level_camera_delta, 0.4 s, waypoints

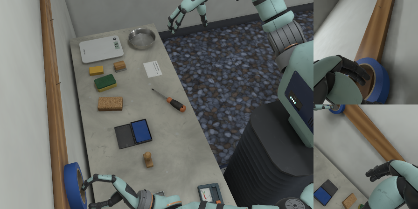R 91 508 648, 0 100 0, -96 0 -28, 81, tips 13 -10 103, 18 89 104, 3 90 105. L -164 666 216, -96 6 -27, 22 75 -62, 42, tips 13 -12 104, 18 -67 105, 4 -67 105. Camera 1038, 0 81 59, 100 0 0

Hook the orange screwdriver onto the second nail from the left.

R501500500500500500500 L563499518501499500500t500500500i500500500m500500500
